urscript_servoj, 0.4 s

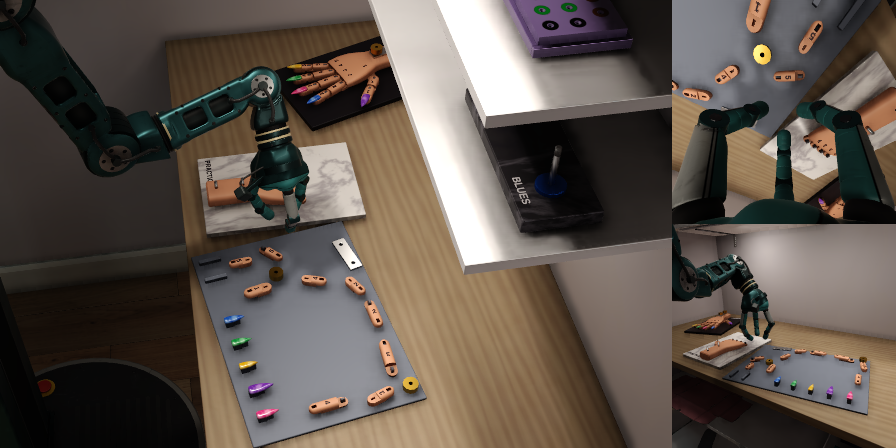R joints -17 13 89 -42 -100 -93, 462 36 96, 4 -1 -100, -20 98 -1, 38, tips 0 -30 153, 23 13 153, -22 13 153. Torso joints 778. Base. Camera 336 -1238 1389, 12 69 -72, 99 -16 0
servoj([-0.2903, 0.2233, 1.5503, -0.7268, -1.7471, -1.6148])
rq_move(190)
set_thumb([0.000, -0.030, 0.153])
set_index([0.023, 0.013, 0.153])
set_middle([-0.022, 0.013, 0.153])
set_torso([0.778])
set_base([0.000, 0.000, 0.0000])

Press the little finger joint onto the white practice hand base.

servoj([-0.2841, 0.2261, 1.5459, -0.7274, -1.8685, -1.4793])
rq_move(209)
set_thumb([0.000, -0.023, 0.150])
set_index([0.015, 0.009, 0.150])
set_middle([-0.015, 0.009, 0.150])
set_base([0.000, 0.000, 0.0004])
